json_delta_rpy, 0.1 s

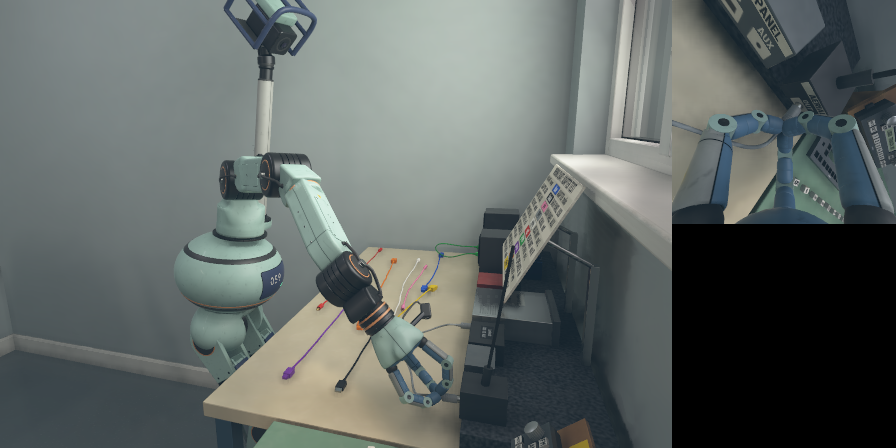R 625 -509 44, 68 -7 -73, 28 -90 34, 1, tips 0 -9 133, 5 3 131, -8 6 134. Base. Camera 693 -1205 487, -32 92 -21, 95 33 -3

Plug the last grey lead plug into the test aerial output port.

{"arm": {"position": {"x": 2.4, "y": 0.0, "z": -0.1}}}
